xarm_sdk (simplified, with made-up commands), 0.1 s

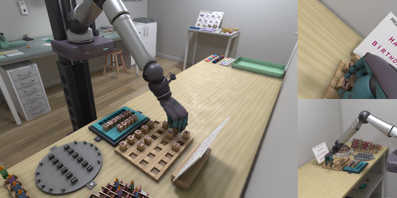R 751 -39 42, 0 0 -100, 100 3 0, 14, tips 15 26 124, 15 68 126, 7 44 74, -10 40 66, -22 39 60. Camera 1024 -537 503, -55 66 -51, 76 65 2
arm.set_servo_cartesian([750.6, -38.6, 41.9, -179.9, -0.1, 92.0])
arm.set_gripper_position(126)
arm.move_thumb(15.1, 26.5, 124.0)
arm.move_index(15.3, 67.6, 125.7)
arm.move_middle(6.7, 43.7, 74.3)
arm.move_ring(-10.3, 40.1, 65.6)
arm.move_little(-21.7, 38.7, 60.0)

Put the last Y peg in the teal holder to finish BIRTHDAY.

arm.set_servo_cartesian([750.0, -38.5, 39.2, -179.8, 0.1, 91.9])
arm.set_gripper_position(124)
arm.move_thumb(15.0, 26.6, 124.0)
arm.move_index(15.2, 67.7, 125.7)
arm.move_middle(6.7, 43.8, 74.4)
arm.move_ring(-10.3, 40.0, 65.6)
arm.move_little(-21.4, 38.7, 60.0)
